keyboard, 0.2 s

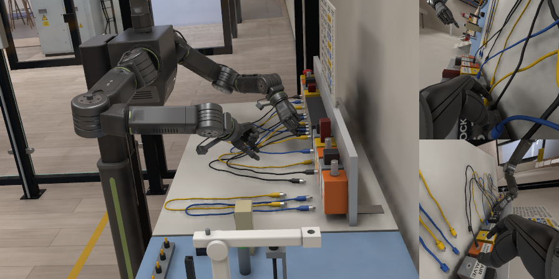R 72 550 1226, 64 76 -4, 11 -3 99, 20, tips 13 17 105, 13 62 106, 5 37 62, -8 34 55, -18 32 50. L 239 654 1601, 53 84 -8, 11 3 99, 12, tips 13 -22 104, 12 -56 105, 5 -37 62, -8 -34 55, -19 -34 49. Base. Camera 721, -4 38 93, 100 10 0

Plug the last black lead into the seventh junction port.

R> x1 L> a3 r14 w3 e3 l1 x1
